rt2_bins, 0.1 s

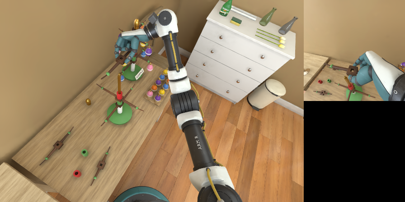R 519 -492 428, -2 67 -74, 100 2 -1, 18, tips 14 24 125, 15 68 125, 6 45 62, -10 43 56, -22 41 51. Base. Camera 240 -88 904, 14 -52 -84, -86 -49 16

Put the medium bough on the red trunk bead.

0 127 128 125 128 128 128 248 128 128 128 128 128 128 128 128 128 128 128 128 128 128 128 128 128 128
